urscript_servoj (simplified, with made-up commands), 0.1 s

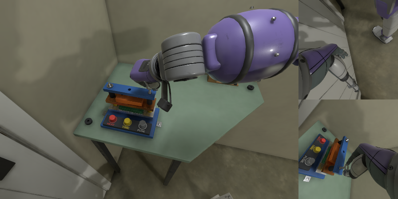R joints 118 46 -97 132 43 -70 37, 478 -82 992, 36 -29 -89, 64 77 1, 9, tips 15 29 124, 16 63 125, 6 43 69, -10 41 61. L joints 2 14 -6 37 -1 -15 9, -34 331 403, -62 17 -76, -78 -7 62, 96, tips 15 12 123, 21 -106 124, 4 -106 125, -13 -107 122. Torso joints 431. Base. Head -12 50. Camera 162 -16 1308, 63 -13 -77, -21 -98 0
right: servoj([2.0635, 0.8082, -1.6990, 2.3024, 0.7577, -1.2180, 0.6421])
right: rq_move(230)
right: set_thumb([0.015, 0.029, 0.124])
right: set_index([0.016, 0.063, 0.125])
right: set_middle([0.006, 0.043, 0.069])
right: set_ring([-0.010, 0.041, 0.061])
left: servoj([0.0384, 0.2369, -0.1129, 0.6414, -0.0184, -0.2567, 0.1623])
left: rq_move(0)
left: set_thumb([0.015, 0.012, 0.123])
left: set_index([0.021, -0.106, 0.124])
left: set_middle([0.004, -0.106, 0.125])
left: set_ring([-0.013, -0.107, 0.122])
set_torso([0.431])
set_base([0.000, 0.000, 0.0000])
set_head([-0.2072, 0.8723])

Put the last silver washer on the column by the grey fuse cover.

right: servoj([2.0464, 0.8104, -1.7068, 2.3010, 0.7346, -1.2121, 0.6460])
right: rq_move(255)
right: set_thumb([0.015, 0.033, 0.123])
right: set_index([0.016, 0.058, 0.124])
right: set_middle([0.006, 0.044, 0.069])
set_base([0.000, 0.000, -0.0001])
